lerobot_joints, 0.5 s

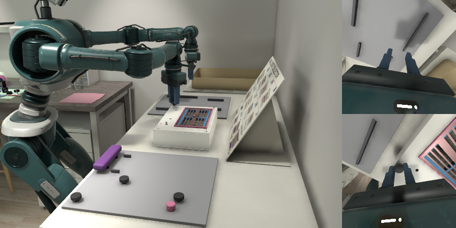R joints 85 12 -87 79 -96 90 36, 494 -6 91, 1 0 -100, 52 -86 0, 25. L joints 89 31 -84 55 -93 94 21, 606 265 132, -1 0 -100, 6 100 0, 37. Torso joints 350. Base. Camera 356 -1273 462, 9 94 -32, 99 -10 -2
{"right_j1.pos": 84.7, "right_j2.pos": 12.3, "right_j3.pos": -87.1, "right_j4.pos": 79.4, "right_j5.pos": -95.8, "right_j6.pos": 90.4, "right_j7.pos": 35.8, "right_grip.pos": 22, "left_j1.pos": 88.9, "left_j2.pos": 30.8, "left_j3.pos": -84.2, "left_j4.pos": 55.3, "left_j5.pos": -93.4, "left_j6.pos": 94.0, "left_j7.pos": 20.7, "left_grip.pos": 34, "t1.pos": 349.8, "forward.pos": 0.0, "left.pos": 0.0, "turn_left.pos": 0.0}

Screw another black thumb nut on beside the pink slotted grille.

{"right_j1.pos": 84.5, "right_j2.pos": 12.2, "right_j3.pos": -87.2, "right_j4.pos": 79.4, "right_j5.pos": -96.0, "right_j6.pos": 90.2, "right_j7.pos": 35.8, "right_grip.pos": 32, "left_j1.pos": 88.9, "left_j2.pos": 30.8, "left_j3.pos": -84.2, "left_j4.pos": 55.3, "left_j5.pos": -93.4, "left_j6.pos": 94.0, "left_j7.pos": 20.7, "left_grip.pos": 34, "t1.pos": 349.8, "forward.pos": 0.0, "left.pos": 0.0, "turn_left.pos": 0.0}
